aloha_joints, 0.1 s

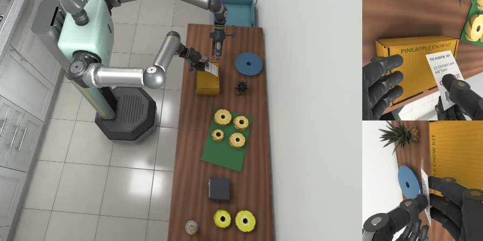R joints 101 12 -105 97 -71 -41 -8, 671 1 165, 76 1 -65, -65 -1 -76, 0, tips 0 -2 141, 23 13 147, 0 12 144, -23 13 146. L joints 100 13 -116 41 -55 52 -137, 734 82 159, 2 -57 -82, -2 -82 57, 50, tips 0 35 145, 23 -33 147, 0 -33 147, -23 -33 147. Torso joints 678. Base. Camera 574 -806 1333, -3 36 -93, 100 5 -1
[1.737, 0.235, -2.025, 0.711, -0.952, 0.908, -2.390, 0.39, 0.000, 0.035, 0.145, 0.023, -0.033, 0.147, 0.000, -0.033, 0.147, -0.023, -0.033, 0.147, 1.755, 0.203, -1.829, 1.694, -1.232, -0.716, -0.132, 0.00, 0.000, -0.002, 0.141, 0.023, 0.013, 0.147, 0.000, 0.012, 0.144, -0.023, 0.013, 0.146, 0.678, 0.000, 0.000, 0.000]

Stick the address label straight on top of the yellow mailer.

[1.724, 0.248, -1.978, 0.763, -0.952, 0.847, -2.369, 0.39, 0.000, 0.035, 0.145, 0.023, -0.033, 0.146, 0.000, -0.032, 0.146, -0.023, -0.034, 0.147, 1.732, 0.203, -1.846, 1.690, -1.207, -0.739, -0.141, 0.00, 0.000, 0.004, 0.138, 0.023, 0.013, 0.146, 0.000, 0.003, 0.141, -0.023, 0.013, 0.146, 0.678, 0.000, 0.000, 0.000]
